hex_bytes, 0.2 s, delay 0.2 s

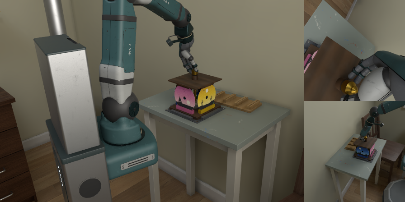R 156 377 1197, 43 86 -27, -19 38 91, 35, tips 15 22 124, 24 72 126, 6 72 125. Base. Camera 565, -2 39 92, 100 6 0

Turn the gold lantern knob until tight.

80C7F97F67EA6023B0A1D800800800800800800800800800800800800
